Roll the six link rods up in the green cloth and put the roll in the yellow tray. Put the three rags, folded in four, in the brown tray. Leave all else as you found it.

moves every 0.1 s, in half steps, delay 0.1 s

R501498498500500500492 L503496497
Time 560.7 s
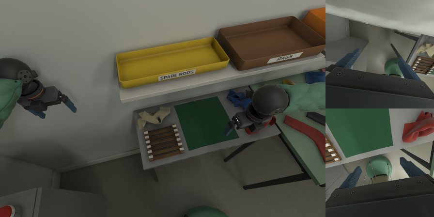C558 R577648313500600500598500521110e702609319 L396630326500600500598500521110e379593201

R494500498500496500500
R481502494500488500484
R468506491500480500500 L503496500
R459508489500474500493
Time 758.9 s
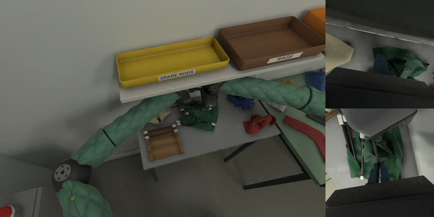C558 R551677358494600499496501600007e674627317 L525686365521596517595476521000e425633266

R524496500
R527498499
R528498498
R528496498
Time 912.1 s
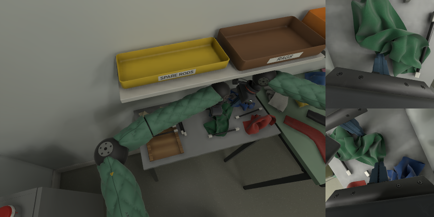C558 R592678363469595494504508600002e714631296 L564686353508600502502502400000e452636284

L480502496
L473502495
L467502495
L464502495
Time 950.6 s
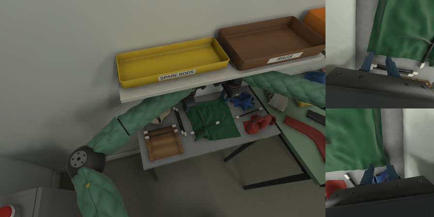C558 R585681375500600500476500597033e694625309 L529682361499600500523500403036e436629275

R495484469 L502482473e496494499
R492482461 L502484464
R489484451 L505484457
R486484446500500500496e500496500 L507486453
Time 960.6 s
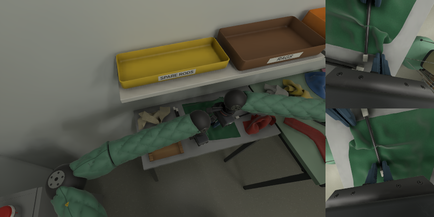C558 R564686338483598496464497593017e696631308 L541687318513599503534498406002e420635262

L498494490
L498492487
L499492486
L497494485501504498500
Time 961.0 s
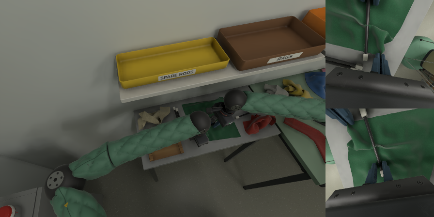C558 R564686338483598496464497593017e696631308 L540686316513599503534498406002e419635261

L497496482501508498500
L497498479502512501500
L498498477502514501500
L497500479503516500500
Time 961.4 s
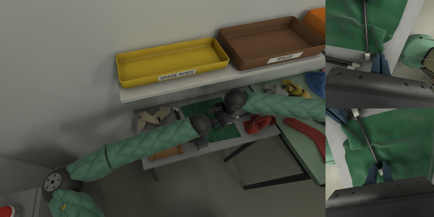C558 R564686338483598496464497593017e696631308 L540686312513599503528499404002e418635260

L497500482503512500500
L499498489500508500500
hold
L498498499500500500500
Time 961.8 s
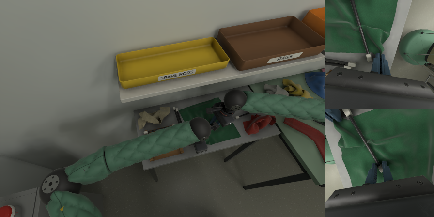C558 R564686338483598496464497593017e696631308 L540686310513599503521500402002e417636259

hold
R500496497500498500500
R501496498498490499500
R503496503498480499500
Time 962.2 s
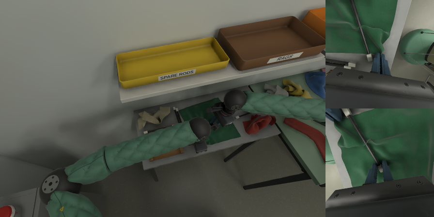C558 R564686338483598495461498592017e695631308 L540686310513599503521500402002e417636259

R506498505498474499500
R507498504498470499500
R506496502498474499500
R504496501498480499500
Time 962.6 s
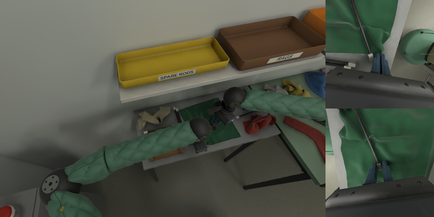C558 R565686339485598491446499584017e695631308 L540686310513599503521500402002e417636259

R503496500498490499500
hold
hold
R498498499500500500484
hold
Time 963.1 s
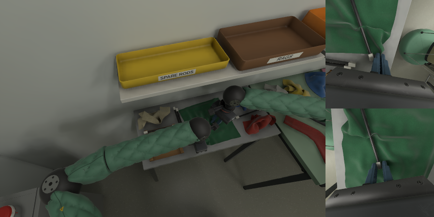C558 R566686339486598490440500580017e694632309 L540686310513599503521500402002e417636259

hold
R500496497
hold
hold
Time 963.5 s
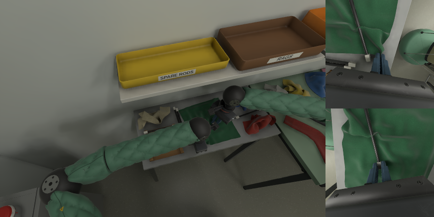C558 R566686339486598489440500580011e694632309 L540686310513599503521500402002e417636259

hold
R503496497500504500500
R507496498500506500500
R510496498500508500500
R510496498500510500500
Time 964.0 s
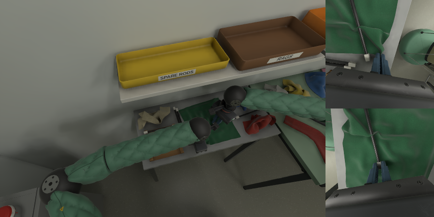C558 R567685339486598490443500582011e696632308 L540686310513599503521500402002e417636259

R513496498500512500500
R513496498500514500500
R513496498500512500500
R515498497501512498500
